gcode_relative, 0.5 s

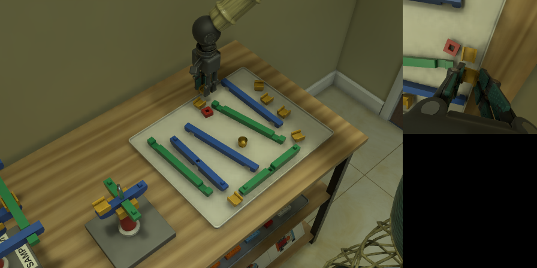R 779 -377 66, 1 0 -100, 88 -47 1, 32. Base. Camera 420 650 1147, 22 -59 -78, -94 -34 0

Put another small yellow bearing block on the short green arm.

G91 G1 X12.6 Y90.5 Z45.5 A0.0 B0.0 C-15.9 S22.4
